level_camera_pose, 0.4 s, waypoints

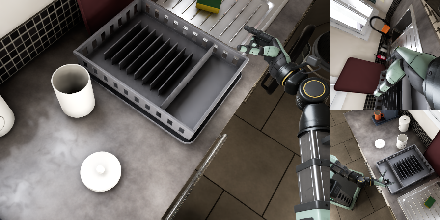R 276 602 572, -92 -4 40, 37 28 88, 72, tips 15 -12 123, 16 105 124, 6 44 79, -10 40 71. Camera 1754, 8 87 49, 100 -9 0
R569651393408496540537528588072t500500500i500500500m500500500r500500500

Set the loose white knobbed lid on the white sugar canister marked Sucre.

R565651390408498538536526589064t500507501i500493501m500500496r500500495
